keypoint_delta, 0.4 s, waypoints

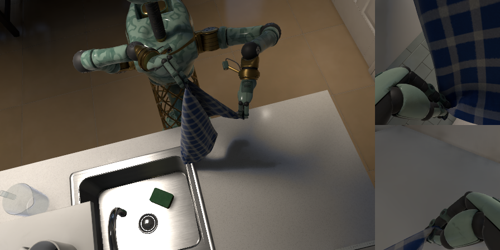R -90 693 436, 64 31 -70, 21 -95 -23, 0, tips 10 37 104, 18 39 104, 2 41 107. L 71 937 452, -5 91 -42, 9 42 90, 0, tips 10 -38 104, 18 -40 105, 3 -40 106. Camera 2182, -10 91 41, 99 11 0

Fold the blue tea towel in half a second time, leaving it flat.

R500500500500499501500499500t506529484i497482490m503487492 L500500500501502504500498496t506471484i497520489m502511493
